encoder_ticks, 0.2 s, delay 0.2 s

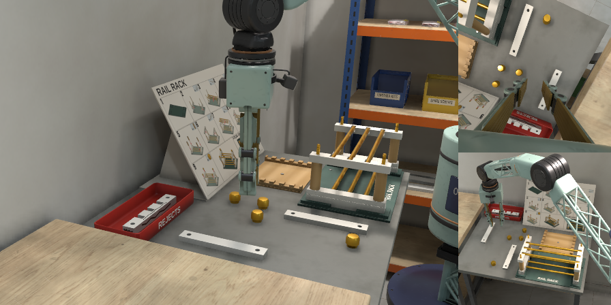R joints 11 48 69 0 64 43, 955 -184 928, -3 0 -100, 81 58 -2, 44. Torso joints 14. Base. Camera 1700 452 1316, -69 -65 -32, -69 72 3
2175,2597,2834,2045,2781,2542,44,14,0,0,2048

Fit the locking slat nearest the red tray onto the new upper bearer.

2163,2693,2706,2043,2794,2695,44,14,0,0,2048
